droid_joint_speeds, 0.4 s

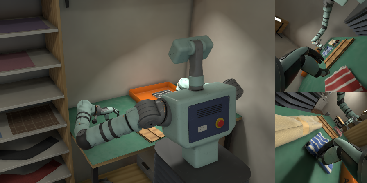R joints 50 53 -44 85 127 -86 -49, 491 -200 14, -1 3 -100, -18 98 3, 0, tips 14 36 102, 18 48 104, 4 48 104. L joints 36 57 -25 90 148 -82 -54, 478 206 91, 0 -48 -88, 0 88 -48, 30, tips 13 -18 105, 18 -60 106, 4 -60 105. Torso joints 195. Base. Camera -892 842 1013, 78 -44 -44, -49 -87 2

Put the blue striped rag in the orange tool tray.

[0.02, 0.03, 0.00, 0.08, -0.02, 0.01, 0.07, 1.00, 0.000, 0.000, 0.000, 0.000, 0.000, 0.000, 0.000, 0.000, 0.000, 0.00, 0.00, 0.00, 0.00, 0.00, 0.00, 0.00, 0.63, 0.000, 0.000, 0.000, 0.000, 0.000, 0.000, 0.000, 0.000, 0.000, 0.000, 0.000, 0.000, 0.000]
